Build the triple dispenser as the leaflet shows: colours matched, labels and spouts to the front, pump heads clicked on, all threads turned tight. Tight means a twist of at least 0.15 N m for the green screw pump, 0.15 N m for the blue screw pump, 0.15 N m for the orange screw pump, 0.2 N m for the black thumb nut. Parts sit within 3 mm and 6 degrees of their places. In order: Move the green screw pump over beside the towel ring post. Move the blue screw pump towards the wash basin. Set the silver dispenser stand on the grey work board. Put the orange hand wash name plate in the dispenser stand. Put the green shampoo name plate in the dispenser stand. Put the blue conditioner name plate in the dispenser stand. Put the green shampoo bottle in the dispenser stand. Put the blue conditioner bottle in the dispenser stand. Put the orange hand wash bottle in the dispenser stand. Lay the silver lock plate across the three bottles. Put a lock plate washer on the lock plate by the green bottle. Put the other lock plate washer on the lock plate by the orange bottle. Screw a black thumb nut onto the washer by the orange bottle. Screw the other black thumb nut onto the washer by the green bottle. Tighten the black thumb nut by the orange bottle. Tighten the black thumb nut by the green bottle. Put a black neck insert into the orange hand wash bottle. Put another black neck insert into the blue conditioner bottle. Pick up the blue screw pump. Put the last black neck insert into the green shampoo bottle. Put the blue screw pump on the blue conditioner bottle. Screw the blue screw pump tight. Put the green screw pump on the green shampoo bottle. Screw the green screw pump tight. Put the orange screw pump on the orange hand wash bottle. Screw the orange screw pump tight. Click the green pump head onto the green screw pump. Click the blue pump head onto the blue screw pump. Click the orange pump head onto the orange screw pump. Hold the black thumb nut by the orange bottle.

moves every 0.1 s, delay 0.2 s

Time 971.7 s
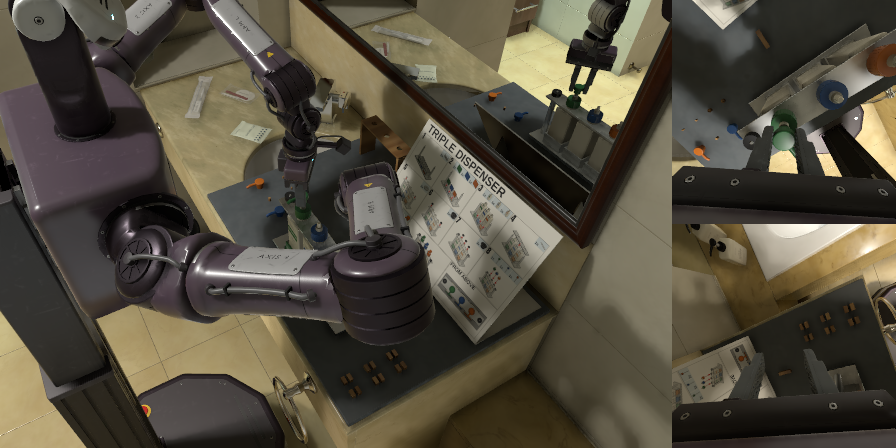C547 R538717397530595495406529482046e515617335 L488720470500600500484500401024e438620515

hold
hold
L498504500
L498507500
L499508500
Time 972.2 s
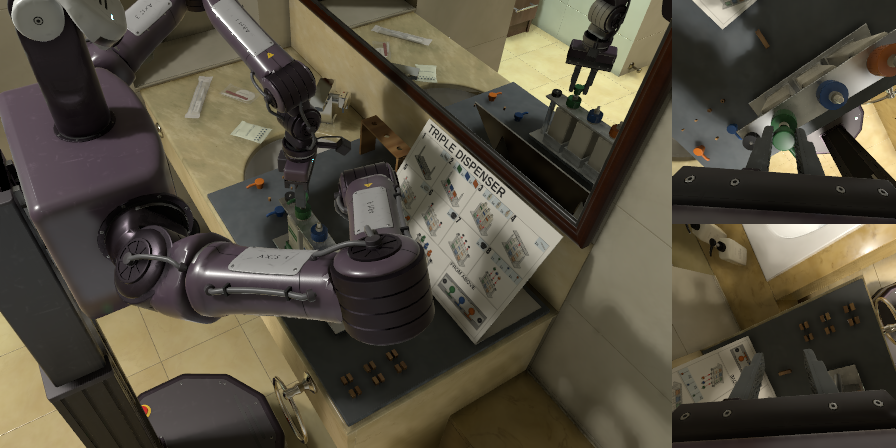C547 R538717397530595495406529482046e515617335 L488720470500600500484500401024e438620515

L499509500
L498509501
hold
L498503500
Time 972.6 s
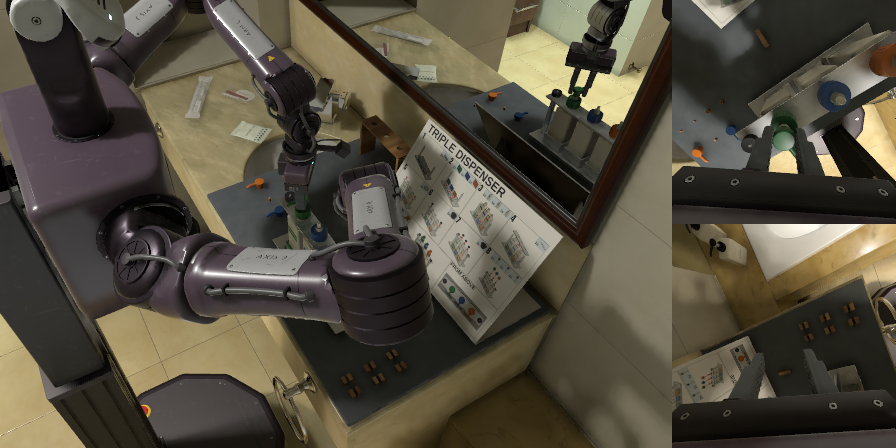C547 R537717397530595495406529482046e515617335 L488722470500600500484500401024e439621515

L498500500
L498498500
L499497500
hold
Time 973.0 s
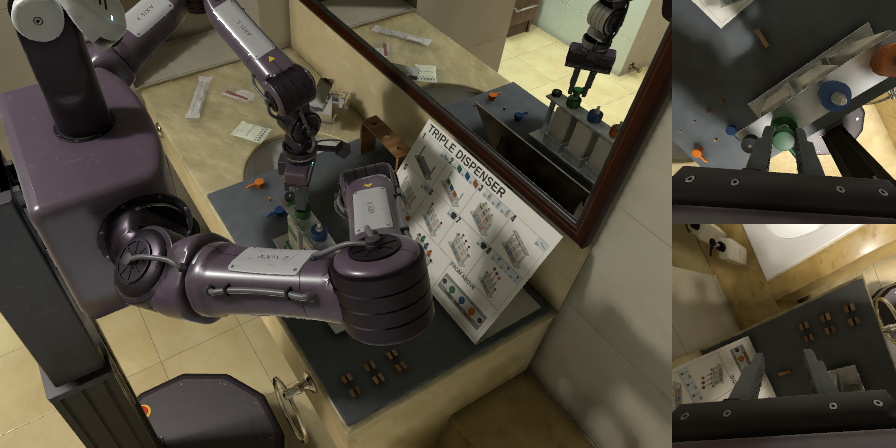C547 R538717397530595495406529482046e515617335 L488722470500600500484500401024e439621515

hold
L499499500
L499500500500500500512
hold
L498500500
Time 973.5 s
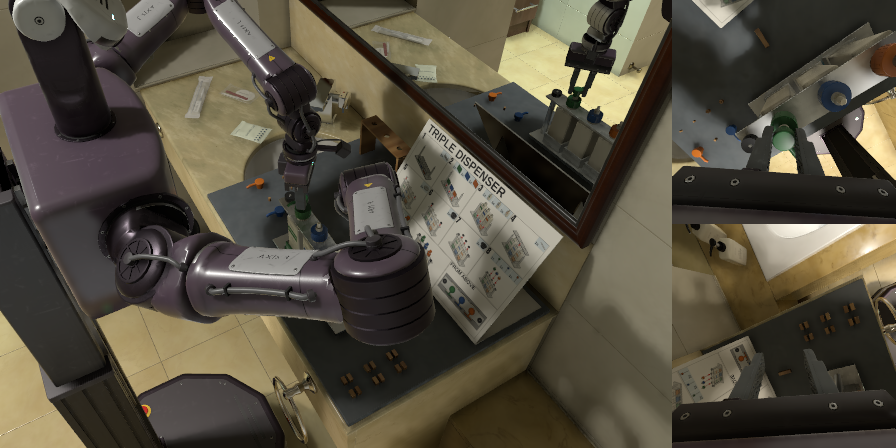C547 R538717397530595495406529482046e515617335 L488722470500600500484500401024e439621515

hold
hold
hold
hold
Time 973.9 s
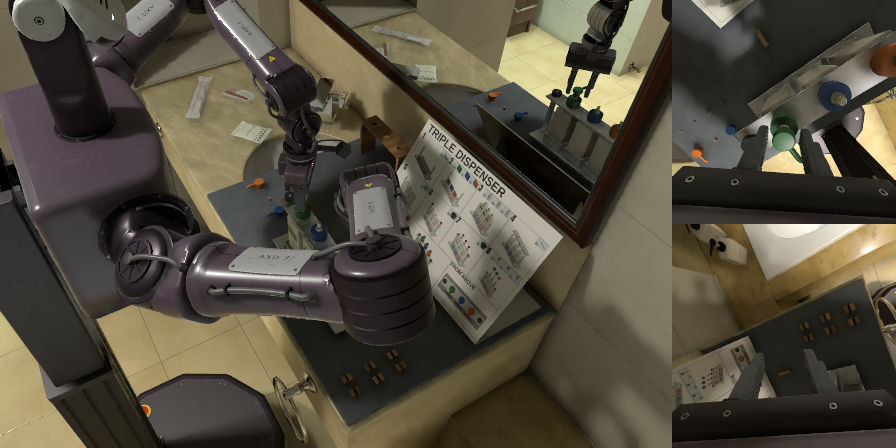C547 R538717397530595495406529482046e515617335 L488722470500600500484500401036e439621515

hold
L498500501
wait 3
L498491500
L498482501
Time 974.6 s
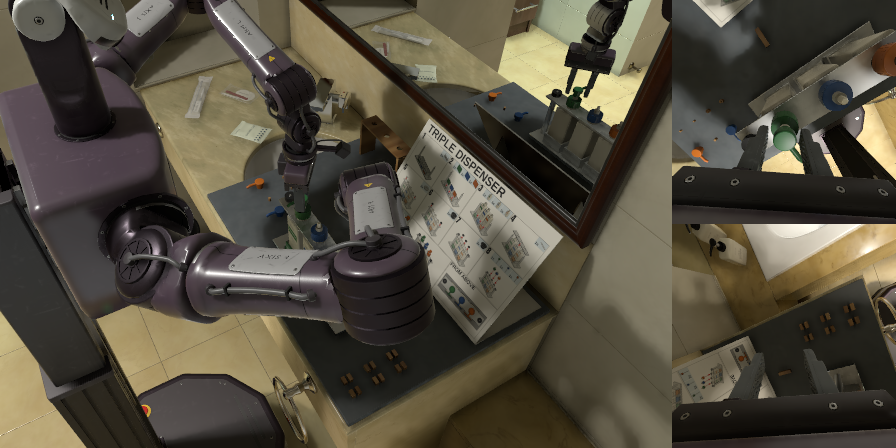C547 R538717397530595495406529482046e515617335 L488722470500600500484500401036e439621515

L497482503500498500500
L494488508499495500506
L488494523500487500500
L481498538500478500500e469502519
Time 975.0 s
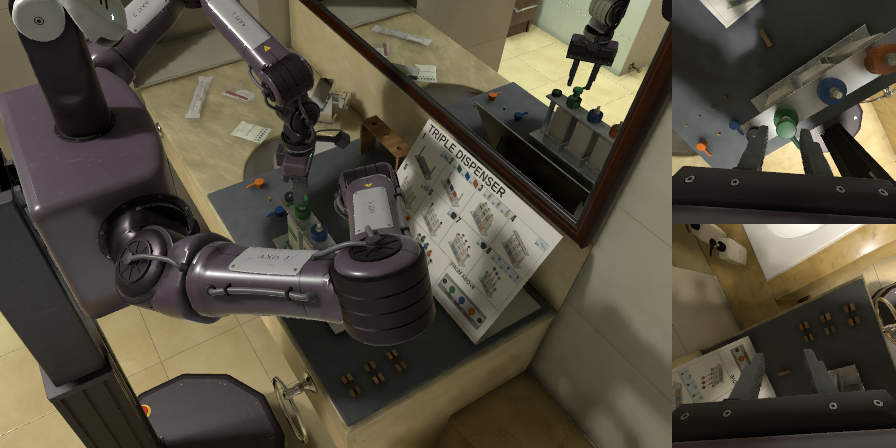C547 R538717397530595495406529482046e515617335 L487716471500600500487500401036e436619516

L476500547500473500500e461504522
L474500550500472500500e458508521
L475503548500473500500e460510517
L478509542500475500500
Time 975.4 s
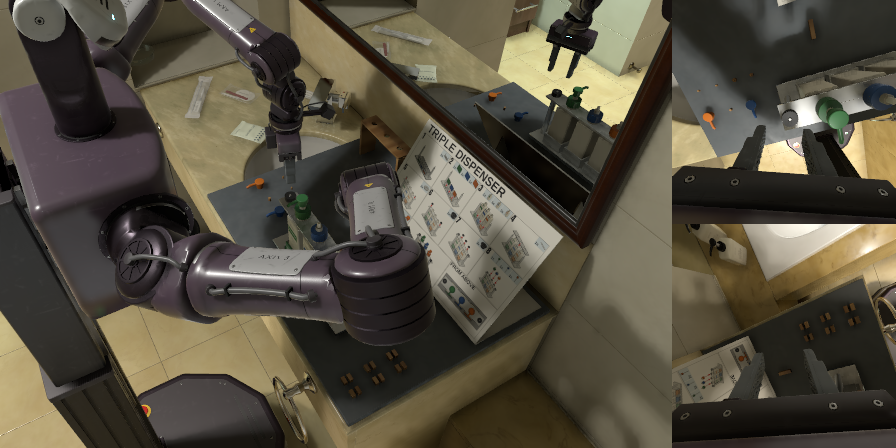C547 R538717397530595495406529482046e515617335 L479716488500600500521500402042e423620524

L486524527501483500500
L493540513501492500500
L498550505501497500500
L499554501
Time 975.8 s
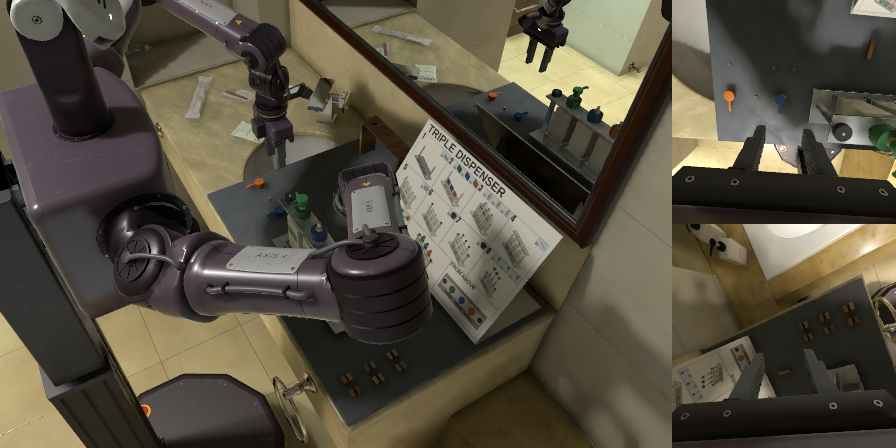C547 R537716397530595495406529482046e515617335 L472724504500600500550500413042e408625530

L499552499
L499546498e510532501
L499533499e505529501
L499520500e503518500
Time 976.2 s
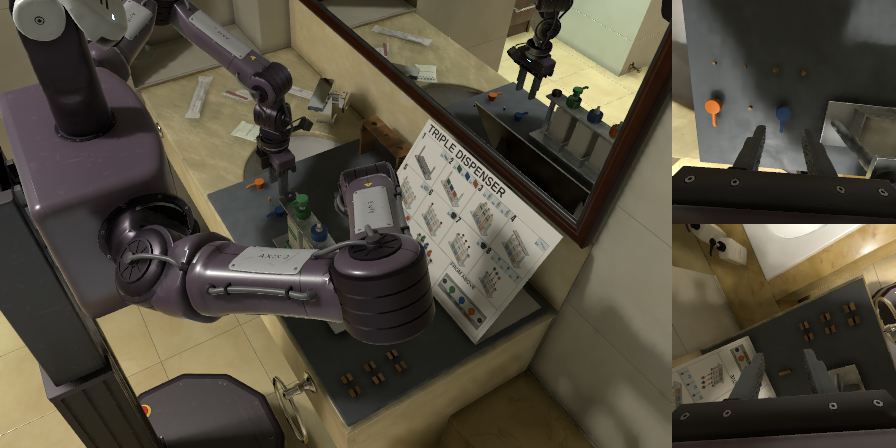C547 R538717397530595495406529482046e515617335 L472747504499600500551500414042e414636531

L500508499
hold
hold
hold
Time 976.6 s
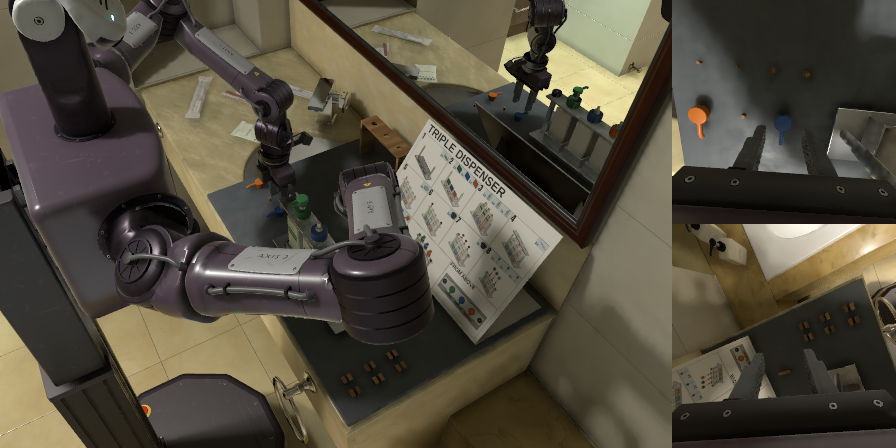C547 R537717397530595495406529482046e515617335 L471755504500600500551500414042e415645531

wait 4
L500499499
hold
hold
hold
L498507500
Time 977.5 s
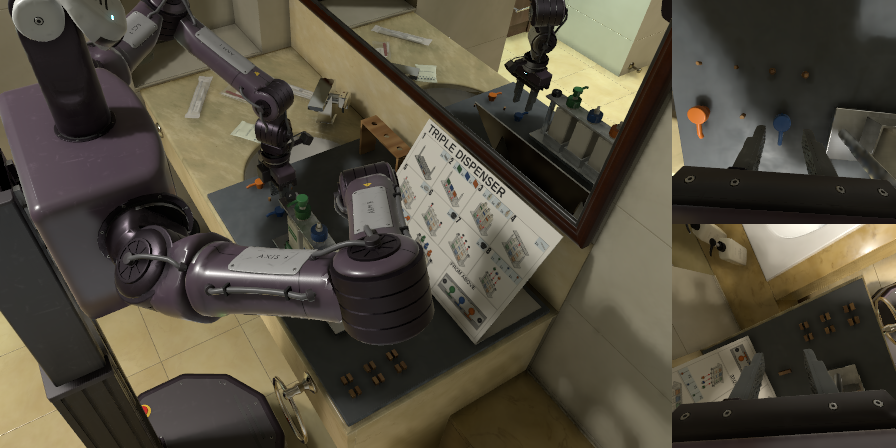C547 R538717397530595495406529482046e515617335 L472755504500600500551500414042e415645531

L497515501
L497521501
L498522500
L499518499499499500500
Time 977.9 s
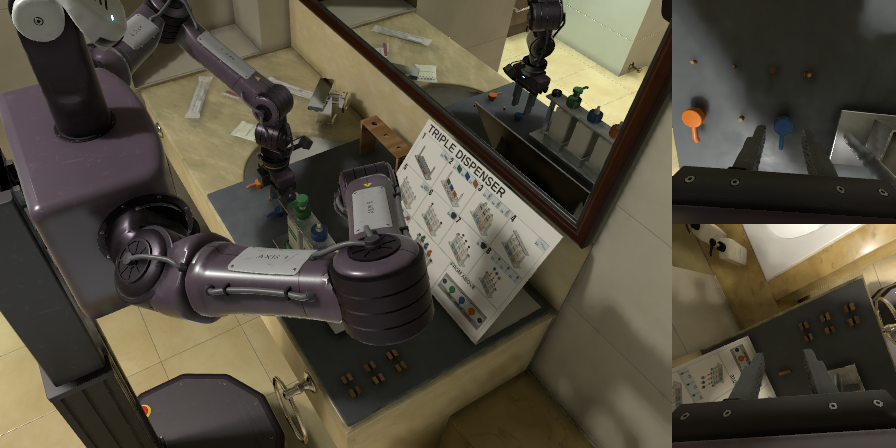C547 R538717397530595495406529482046e515617335 L471759505500600500551500414042e416646531

L499513500
L499506499
L499501499
hold
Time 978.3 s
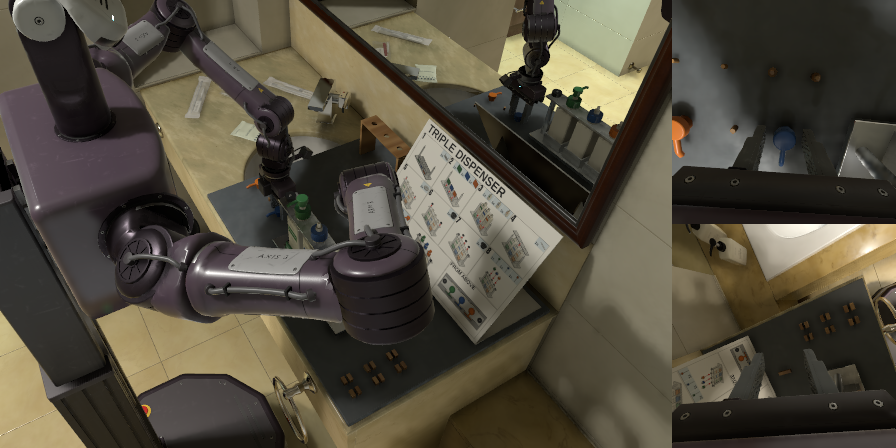C547 R538717397530595495406529482046e515617335 L471767505500600499552500415042e418651530

hold
L499500499500500500460
L499500500500500500460
L499499500500500499460
hold
L499499499501500500462
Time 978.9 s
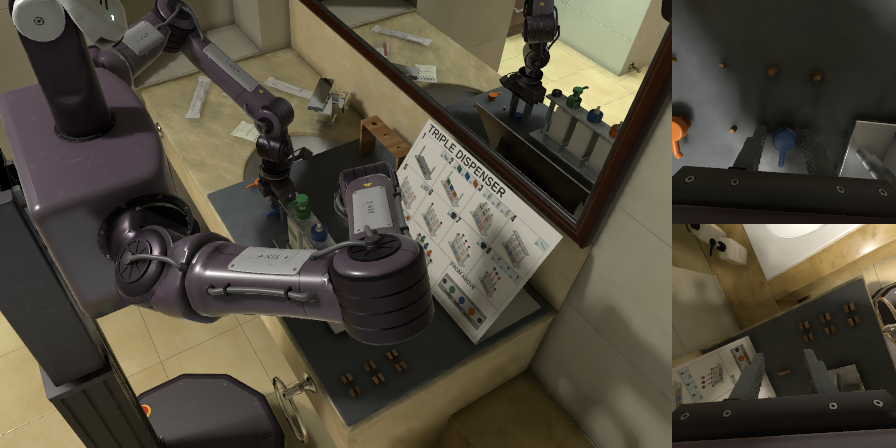C547 R538717397530595495406529482046e515617335 L471767505500600499552499415042e418651530

hold
L499498500
L499488500
L499476499
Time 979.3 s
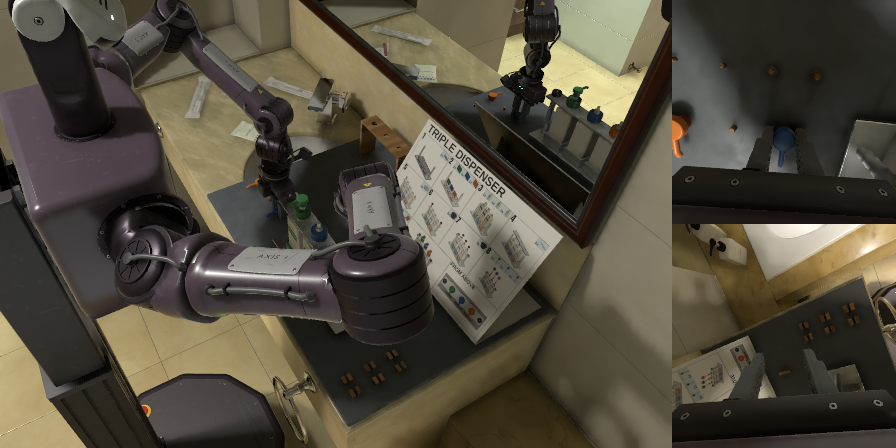C547 R538717397530595495406529482046e515617335 L471767505500600500552500415024e418651530

L499461500
L499448500e488474503
L499442499e489472502
L500440499e488473501
